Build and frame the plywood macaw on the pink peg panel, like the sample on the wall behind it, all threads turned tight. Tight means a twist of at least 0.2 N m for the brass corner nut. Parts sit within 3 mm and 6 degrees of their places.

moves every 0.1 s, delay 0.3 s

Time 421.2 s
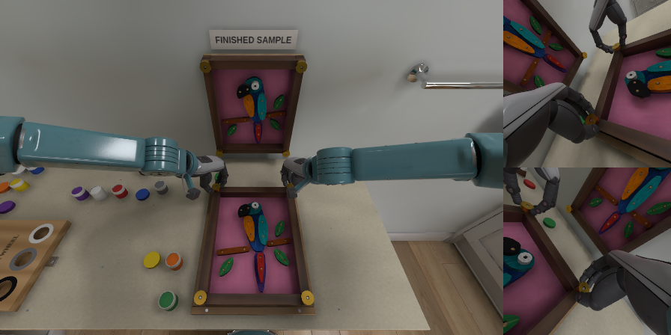C549 R530623341500600500476500597017t515531624i524563625m506563626e602547293 L475623341500600500433500426017t514469624i525437625m506437625e402540294 E500549

R501499500500518500500t502511497 L501500500500517500500
R500499500500518500500 L501500499499517500500e487529494
R500500500500518500500 L501500498499518500500t502484495m500507497
R500500500500522500500 L501500498499523500500e494537494
R500500500500532500500 L501500498499533501500
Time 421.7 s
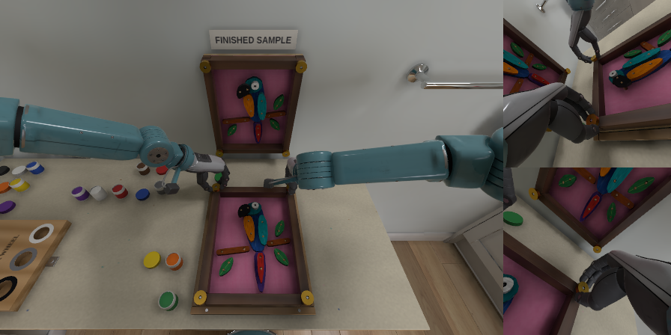C549 R530623341500600500514500599018t515530624i524564625m507562625e595550297 L475623341500600501411501454017t515470624i524437625m506438625e405534296 E500549

R500500500500542499500t502514496i499495498 L501501498499543500500
R500500500500549499500e461515508 L501501498499550500500
R500499500500547500500t504517495i499494498m499492497 L501500497499549500500
R500499500500530500500t506518495 L501500496499531500500
L500500496499512500500t498484495m500504498
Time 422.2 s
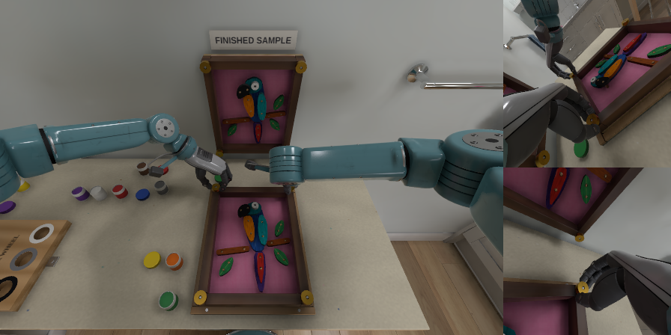C549 R530623341500600500565500576018t513530624i523563625m507562625e584556300 L475623342500600500400500509017t517470624i524437625m506439625e406551295 E500549

Rt508518494m499491496
hold
Rt506512497i499496499m500494498 Lt498488497i499507498m500502499
Rt502503500i500499500m500498500 Lt499497499i500502499m500501499
Rt500499500i500501500m500501500 Lt500501500i500499500m500499500
Rt500499500i500501500m500502500 Lt500501500i500498500m500499500
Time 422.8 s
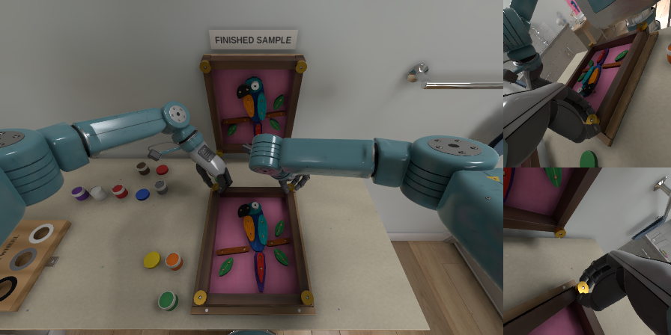C549 R530623341500600500588500548017t511531624i524563624m506562625e574560301 L475623341501600501410500544017t518470624i524437625m506440624e417555299 E500549

R500500500t500499500i500502500m500502500 Lt500501500i500497500m500498500
Rt500498500i500503500m500503500 Lt501501500i500497500m500498500
Rt501494500i500507500m500507500 Lt500505499i500494500m500492500
Rt503493500 Lt499506499m500490500
Rt504496500 Lt498504500m500493501
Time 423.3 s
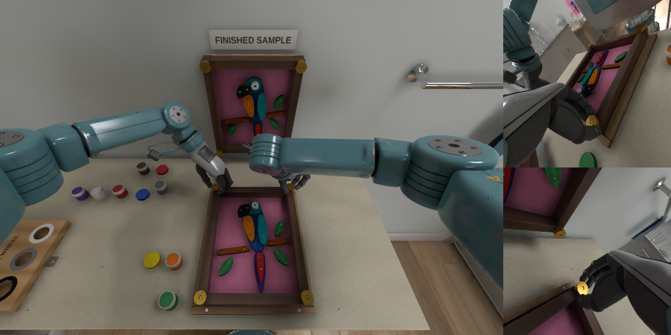C549 R530623341500600500588500548022t511528624i524565625m506564626e574560301 L475623341500600500410500544022t517473625i524434625m506437624e417555299 E500549

Lt498501500
R500500500500499500500i500500501 L500500500500498500500
R499500499501492499500 L499500501500492499500t499499500
R499500499501486499500 L499500501500486499500
R500501499501483499500 L499500500500483498500
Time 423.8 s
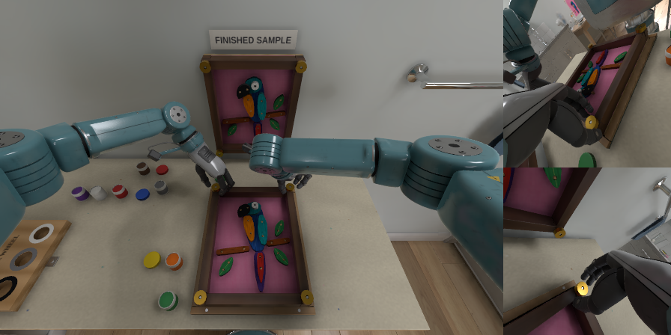C549 R530623341500600500588500548034t514522624i524571625m506571626e574560301 L475623341500600500410500544035t516478624i524429625m506428625e417555299 E500549

R500501499501482500500e513493499 L499500500500482498500
R500501499501482500500 L499500500500482498500
R500500498501482499500 L499500500500482499500
R500500499502482499500 L499500499500482499500
R500500499502482499500 L499500500501483498500e485492493
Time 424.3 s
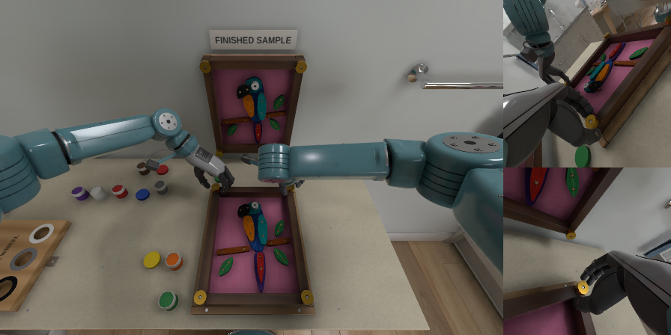C549 R530623341501600502572498570034t515522624i524571626m506571626e578558301 L475623341503600500402503518034t515478624i524429625m506428625e409555296 E500549

R501501499501483499500 L498500500501483498500
R501501499501483500500 L499500500500482499500
R501500500501483500500e515492497 L500500499500482499500
R502500500501482499500t498501500 L500500499500482498500
R502500500501482499500t496502500 L499500499500482498500
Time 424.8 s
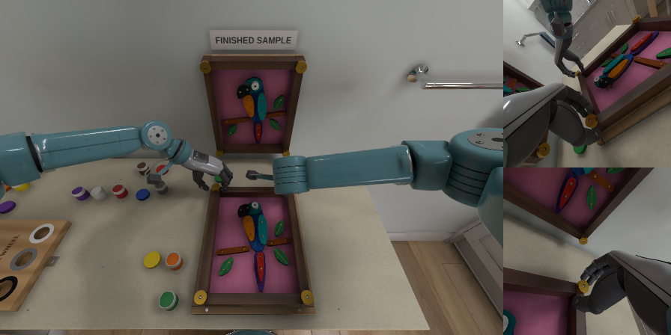C549 R530623340501600505545495589035t517521624i524571626m506571626e586555300 L474623341505600502401505486034t515478624i524429625m506428625e401552293 E500549

R503500500501482499500t494502500 L500500499500482499500
R504501500501483499500 L500500499500482499500e502480503
R504501500501484499500t491502499 L501500499500484498500
R505501500501490499500t489502499 L501499500500490498500e501493501
Rt487502499
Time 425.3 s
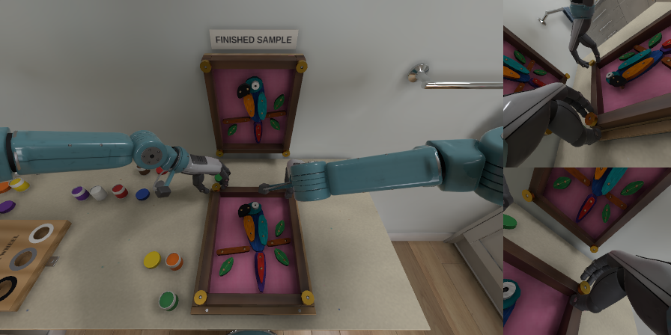C549 R530623340500600508514492599035t521522625i524571626m506571626e593552297 L474623341506600504411507455034t515478624i524429625m506428625e398545291 E500549

Rt485501499m501500500 L501500500
Rt484501499
Rt482501499
Rt481501498m500500499
Rt480501498
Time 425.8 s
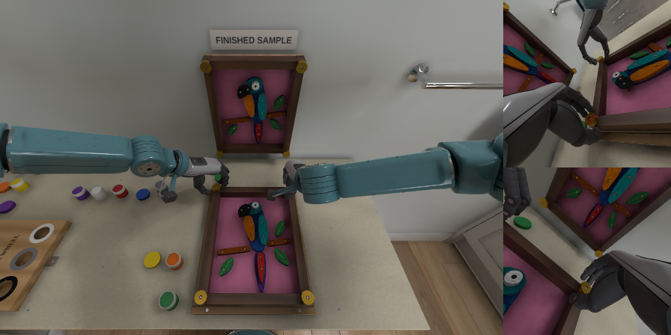C549 R529623340499600509502491600033t523523624i524571626m506571626e597551296 L475623340508600505417509445034t515478624i524429625m506428625e398542292 E500549

Rt479501497
R507501502t478501498 L502500500
Rt477501497m500499500
Rt477501497
Rt476501497
Rt476501496
Rt475501496 Lt500495500i500506500m500506500
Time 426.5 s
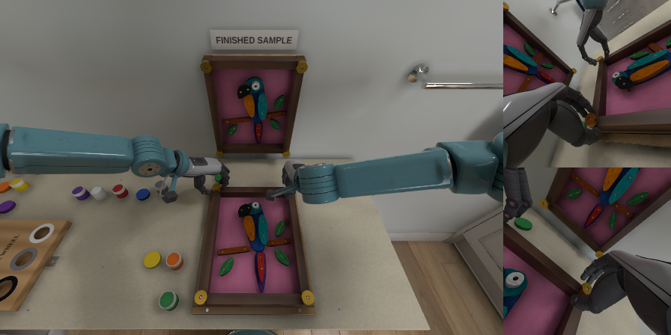C549 R529623340498600509502491600034t520523624i524571626m507572625e597551296 L475623340508600505417509445034t515478624i524429625m506428625e398542292 E500549

Rt475501496 L502499501t500489500i500511500m500512500
Rt474501496 Lt500489500i500511500
Lt500495499i499502499m500501499
Rt473501496 Lt501487495i498505497m500504496
Lt503477490i498510495m500509494
L501500500500505501500t503478491i498512496m500511495e501500501
R511501501500500497500 L501499501500512501500i498513496e500506500
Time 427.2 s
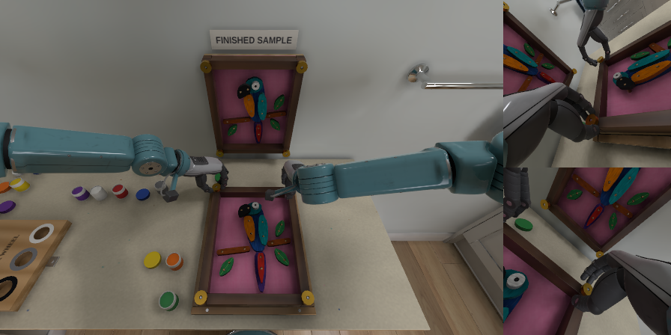C549 R528623340498600509503491600034t518523624i524571626m507571625e596551296 L475623341508600505417509445019t515470625i524436626m506436626e399542292 E500549

L501499501500517500500t503477491i498516495m499514495
Rt475500496 L501499500500519500500t502476491i498517495
L502499500500520500500t501476490
L502499500500520500500
L502499500500520499500
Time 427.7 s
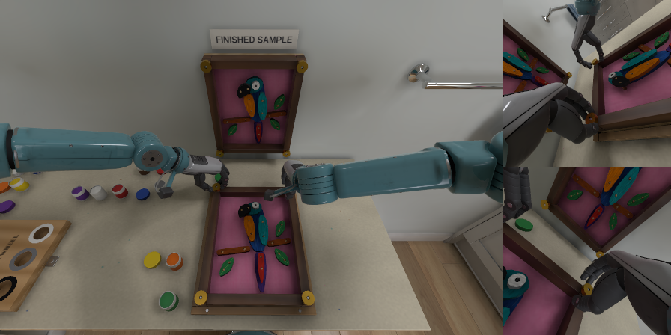C549 R528623339498600509503491600033t517523624i524571626m507571625e596551296 L475623341508600504410509457016t517467623i524434625m506437624e399544291 E500549

Rt476499496 L502500500500520500500t498476490
Rt476499497 L502500499501521500500
L502499499501521500500t495476490m501509496
L502499499500516500500
Rt477499497 L502499498500508501500t494476490
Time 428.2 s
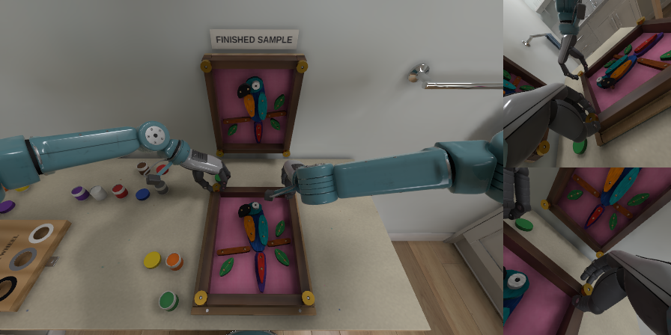C549 R528623339498600509503491600034t517523624i524571626m507571625e596551296 L475623341509600500401509491014t521466623i525436625m505439624e402554292 E500549

hold
Rt477498496 Lt493477490
hold
R512501501t492506499i500493499m500495500 Lt496488496i499508498m501504498
R513502501t496511500i500488500m500489500 Lt501500500i500500501m500501500
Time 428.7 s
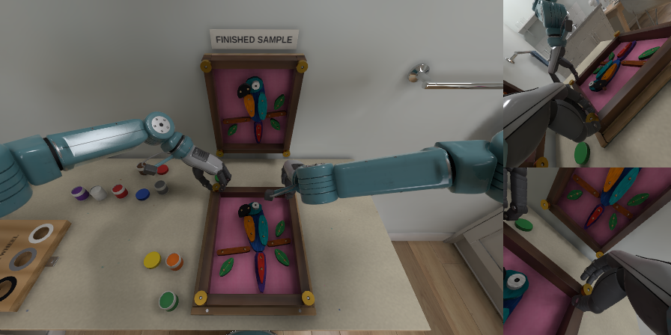C549 R528623339498600509503491600034t517523625i524571626m507571625e596551296 L475623341509600499401509512014t521466623i524436625m505440624e407557294 E500549

Rt496511500i500494500m500497500 L501500498500497501500t500501500i500499500m500499500e497495499
Rt494507499i500495500m499501499 L501500497500490501500t500501500i500498500m500498500e490493496
Rt492508499 L500500497500484500500t499501500m500497500
R507502501t491506498i499497499m500496499 L499500498500482500500t500501500i500497500m500497500
R507502501500505499500t492515496i498492498m500491498e498498501 L499500498500481501500t498507500i500494500m501492500
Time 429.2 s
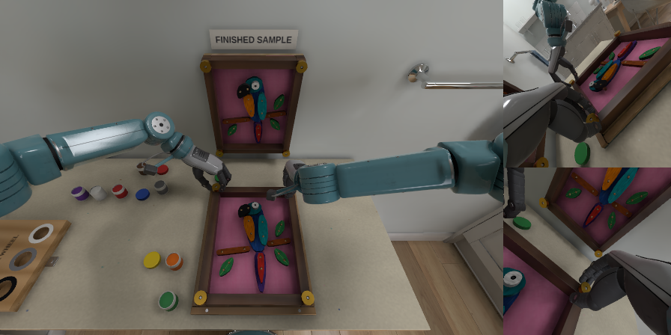C549 R529623340499600509502491600026t523525625i524563626m507569627e597551296 L475623342509600499401509510017t521469624i525435626m505439624e406556294 E500549

R507502501500513499500t494525492i497487496m500486496 L500500499500481501500t496508500i499495499m501491500
R506502500500518499500t495531488i497483494m499483494 L501500499500481500500t496506501i499497500m502492501e492483498
R505502499499520499500t498524489 L500500499500481500500t497503501m501497501
R506502499499521498500m499484494 L501499499500486500500m501501500
R506502499499522498500t500521491 L501499499500493500500t499501500
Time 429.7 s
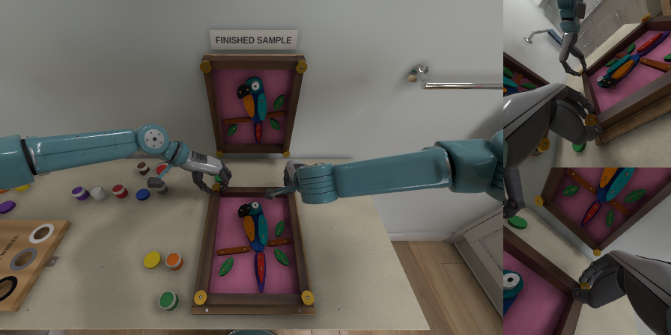C549 R530623340500600509509491599013t521536623i524561626m506567625e595551296 L475623341508600502403508479030t519475624i525429625m505430625e399552291 E500549

R506503499500523499500t500520492i496488496e482507505 Lt499500500
R506503499500523499500t501519492m500485494e482506504
R506502498499522499500t502517493i497490497m500486495e483507503
R507503497499522499500t502516494i498491497m499487496e484509502
R507503497499518499500t503515495i498492497m499488496
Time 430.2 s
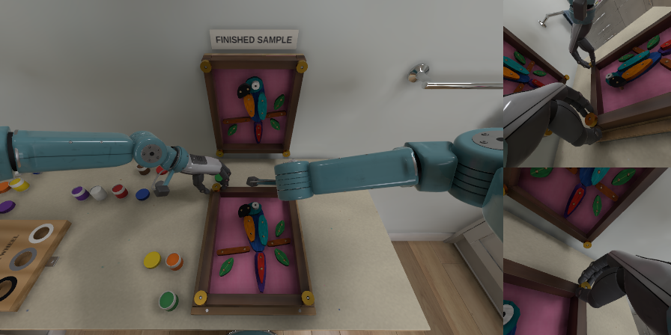C549 R529623340503600509542491590012t518537623i525559625m506568626e586555299 L475623340508600503409508460035t516478624i524428626m507428625e398545291 E500549

Rt500513495
R507503496499505499500t499513495
Rt497510496
hold
Rt497511496
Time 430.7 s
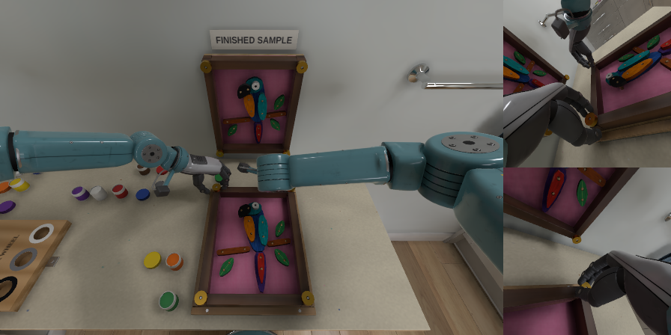C549 R529623341504600508565491575009t520539623i525557625m507568626e579558301 L475623340508600503409508460035t515478625i524428626m507428625e398545291 E500549

hold
L501499499
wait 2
Rt498506498i499497499m499494498 L501499499t500494500i500506500m500505500
Rt501500500i500499500m500499500 L502498499t500489500i500512500m500511500
Rt500499500i500501500m500501500 Lt500489500i500511500m500511501
Rt499498500i499502500m500501500 Lt500494498i499503499m500501499
Rt499498500i499502500m500502500 Lt501486495i498506497m499504497
Rt497498500i499500499m500503500 Lt502476490i498510495m499509494
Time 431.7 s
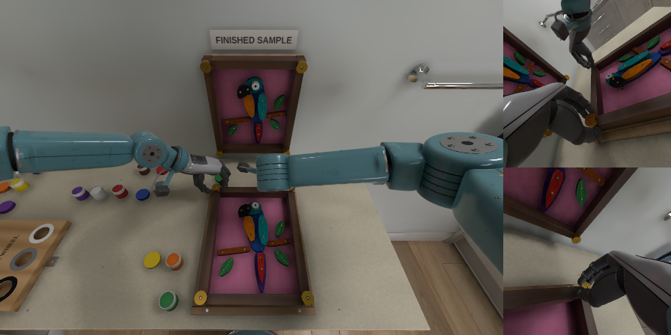C549 R529623341504600508566491575011t520538623i525557625m507569626e578558301 L475623340508600503409509460025t515473625i524433626m507433625e398545291 E500549

R504502497t494489501i500509499m500507500 Li498512496m499511495
R504502497499501499500t491485501i498511499m499504499 Lt502480492i499511496m500510496
Rt490484501i497511499m499501499 Lt501486495i499509497m500507497
Ri498504500m500497499
R499500500500497500500t499498500i499500500m500497500 Lt501484494
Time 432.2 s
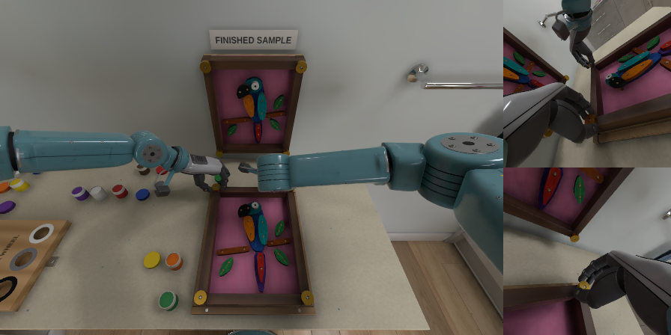C549 R530623340505600507567491574021t523533623i526565625m507573626e579558301 L475623340508600503409508460017t516467623i523435625m506435624e398545291 E500549

R499499500500489500500t501502500i500498501 Lt501485495i499508498
R500499501500484500500
R501499501500482500500t501502500 Lt501482494i498510497m500509497
R500499500500481500500i500499500 L500499500501504500500
R501499499500481500500e517490497 L500499501501512500500
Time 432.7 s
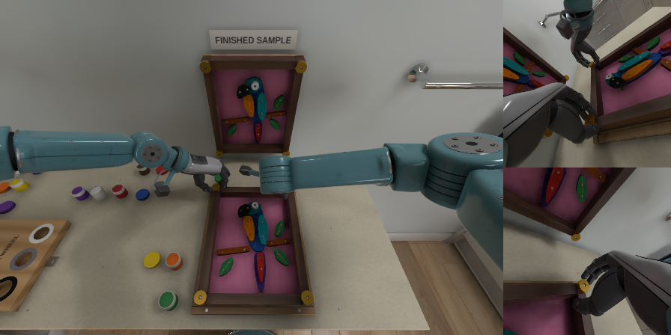C549 R530624340505600507562491578038t514520624i524573625m507573625e580558300 L475623340508600503409508460018t516468623i524436625m506435624e398545291 E500549

R502500500500482500500 L500499501500518499500
R502500500500482500500 L500499500500520499500
R502500500500486500500t496502500 L500499500500520500500i499512497
R503500500500493500500t494502500 L501499500500520500500
Rt492502500 L501500500500520500500t498479492i498513496m500510496
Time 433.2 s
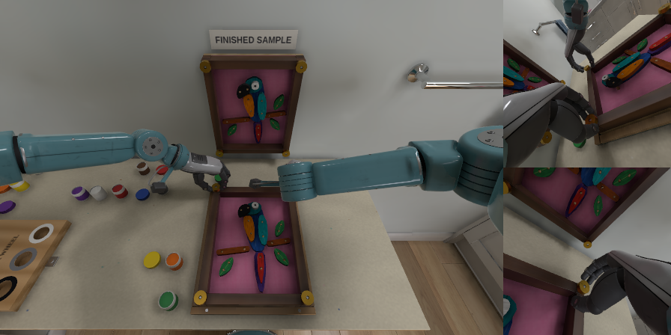C549 R530623340503600508532491594037t519521624i524572626m506572625e589553299 L475623341509600502404509473017t516468623i523435625m506436624e399550291 E500549

Rt491502500 L501500499500520500500t498476490i498514495m501511495
Rt490502500 L501500499500520500500t497474489i497515494m501511495e519502510
Rt489502499 L501500499500520501500
Rt488503499 L501500498500516501500t495475489
Rt487503498 L501500498500509500500
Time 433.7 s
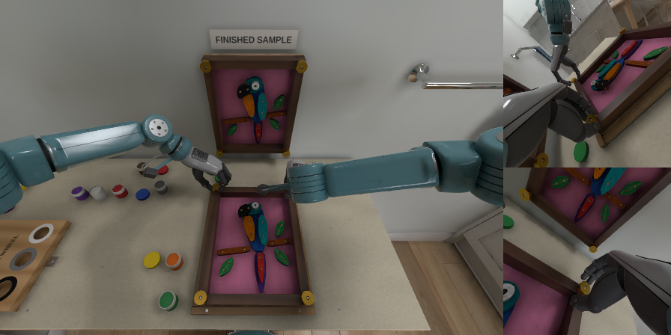C549 R530623340501600509519491598036t520521625i524572626m506572625e592552297 L475623341509600499401509508015t519467623i524436625m505437624e405556294 E500549

Rt487503498
Rt486502498 Lt494475489i499514495
Rt486502498
Rt485503498 Lt493475489i499513496
Rt491504499i500497500m500497500 Lt497481493i499510497m500509496
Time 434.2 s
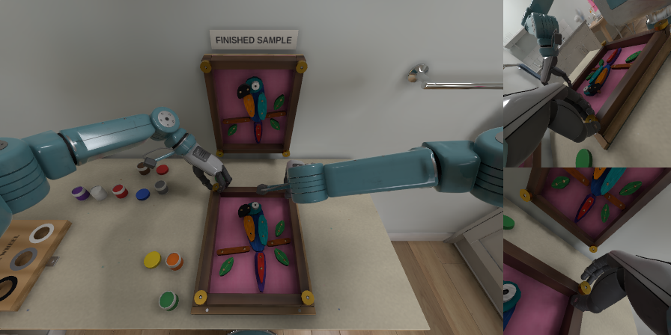C549 R529623340501600509520491598036t519522624i524572626m506572625e592552298 L475623341509600497405510529015t520467623i523437625m506437624e412557297 E500549

R506501500t495508500i500491500m500491500 Lt498493498i499503499m500503499
R507501500t496512500i500488500m500488500 Lt500501500i499499500m500499500
R507501500t496512500i500494500m500500499 L501499499t500501500i499498500
Rt495505498i499498499m500497498 Lt500501500i500498500m500498500
Rt495513495i498494497m499493496 Lt499501500i500498500m500498500
R505502500500502499500t496522492i498488496m499488496 L501500499500500501500t499506500i500494500m500494500
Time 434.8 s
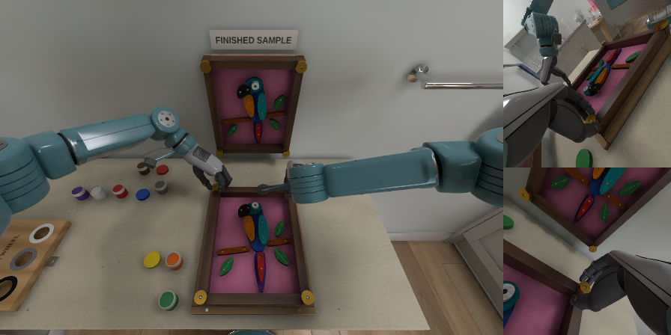C549 R530623340501600509520491598028t521524626i524565626m507567627e593552297 L475623341509600497405510529018t520469624i524436625m506435625e412557297 E500549

R504501499500508499500t497529489i498485495m499485494 Lt496509500
R504501498499516499500i498486495 Lt496508500i500495500
R503501498499520499500t497521491i497484494m500485494e483505506 Lt496504501m500498501
R504501498500521499500i497484495 L500499500
R504501497500521499500i497485495
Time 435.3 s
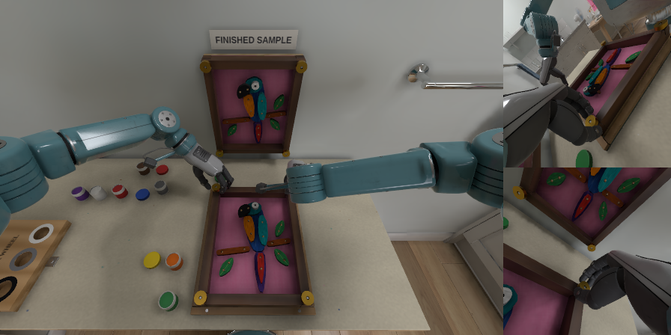C549 R530623340501600509526491596014t522536622i524563625m506565625e592553297 L475623341508600497405509530031t518476624i523430625m506430625e411556297 E500549

R504501497499521499500
R504502497499522499500t501522491m498483493
R504502496499522499500e482507503
R504502496499522499500t504523490i497488495e482506502
R504502496499520499500e484507501
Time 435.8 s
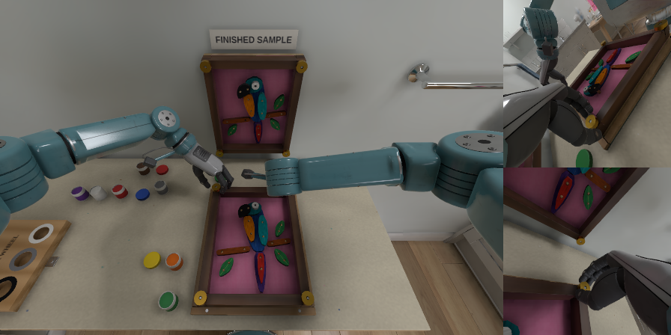C549 R530623340504600508557491582015t518534623i524561625m508566626e583557300 L475622341508600497405509530035t515479625i524429625m506428626e411556297 E500549

R504502495499514499500t506522491i497488496
hold
Rt507523490
hold
Rt504517494i498490497m499487495
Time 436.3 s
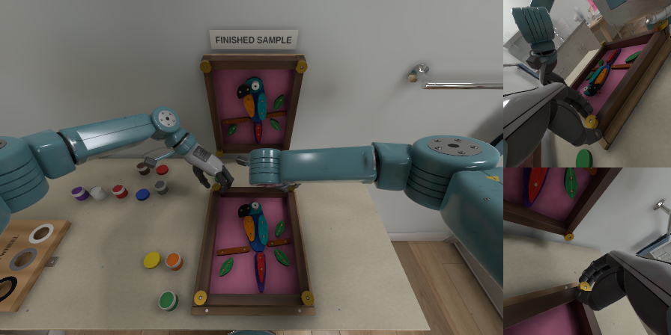C549 R529623341506600506578491562015t518534623i524562625m506566626e574560301 L475623341508600497405509530035t515478625i524429625m506428626e412556297 E500549

Rt500506498i499496499m500496499
Rt498500500i499499500m501503501
Rt498499500i499500499m501504500
Rt498498500i499500499m501504500
Rt499497500i499500499m500503500
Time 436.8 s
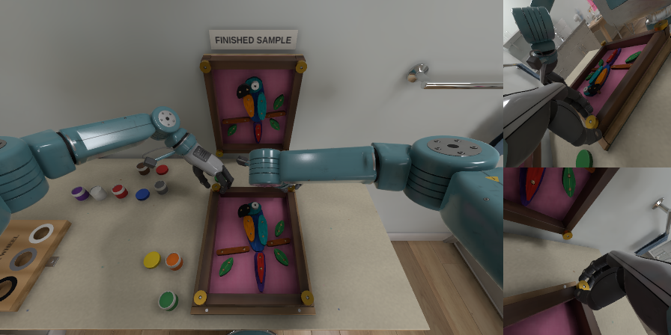C549 R530623340507600506578491562016t520533623i526564626m505565626e574560301 L475622341508600497405509530035t515478625i524429625m506428626e411556297 E500549

Rt498493500i499504499m500505500
Rt496490502i499505500m500503500
Rt495488502i498505500
Rt494488502i499503500
R499501500500499500500t497495501i500501500
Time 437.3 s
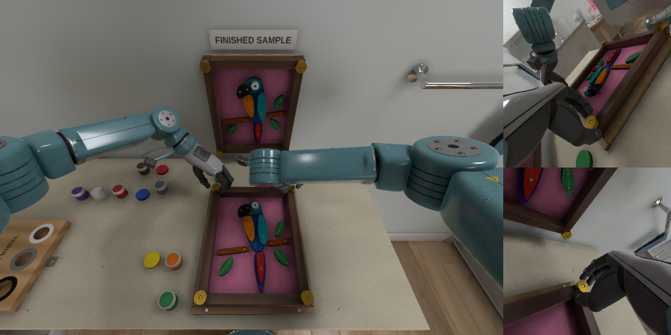C549 R530623340507600506579491561025t520530622i525569625m506571626e574560301 L475622341508600497405509530035t515478625i524429625m506428626e411556297 E500549

R500499500500493500500t500501500i500499500
R500499501500486500500
R500499501500483500500
R500499501500482500500
R500499500500481500500t500501500e517490498
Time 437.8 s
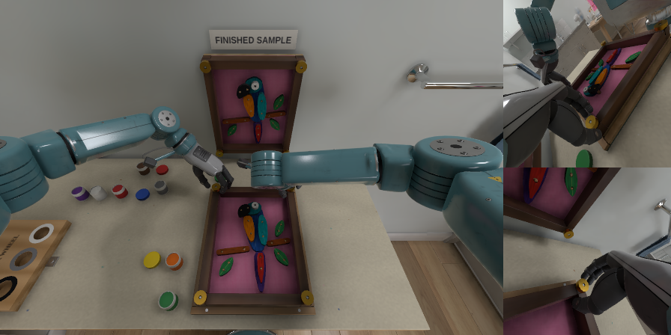C549 R530623340507600506574491566037t515520625i524572625m506572626e575560301 L475622341508600497405509530035t515478625i524429625m506428626e411556297 E500549

R501500500500481500500
R501500500500482500500
R501500500500483500500
R501500500500489500500
Rt497501500
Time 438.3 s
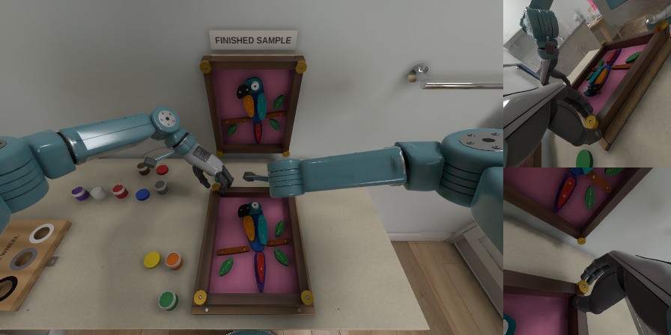C549 R530623340505600508548491587035t516522624i524571625m506572626e583556300 L475622341508600497405509530035t515478625i524429625m506428626e411556297 E500549

hold
Rt495501499
Rt496504499i500498500m500496499
R503501500t497509499i500492500m500491499
R504501500t497512500i500489500m500488500
R504501501500501500500t497509500i500495500m500500501
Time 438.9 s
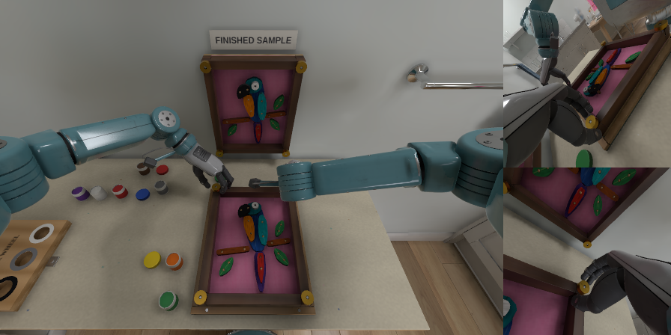C549 R530623340503600508536491593035t518522625i524571625m506572626e588554299 L475623341508600497405509530035t515478625i524429625m506428626e411556297 E500549

Rt497507498i499498499m500499498
R503502499t497517494i499494497m499494496
R503502499500502499500t498527489i498488495m499488494
R503501500500508499500t498528489i498487495m499488494
R502501499500515499500t497525491i498485496m500487495e487503504
